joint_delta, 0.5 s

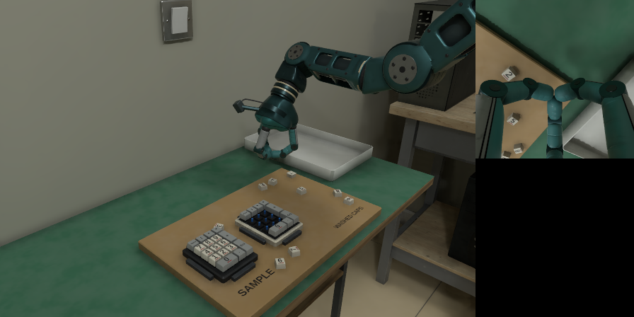R joints 31 35 56 40 -91 76, 555 -201 931, 14 -7 -99, -34 -94 1, 3, tips 0 -11 137, 8 5 136, -8 5 136. Torso joints 814. Base. Camera 361 683 1350, 27 -86 -43, -95 -30 0

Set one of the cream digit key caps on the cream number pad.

R528409640483594801524t500489500i511506500m489506501 B500500500
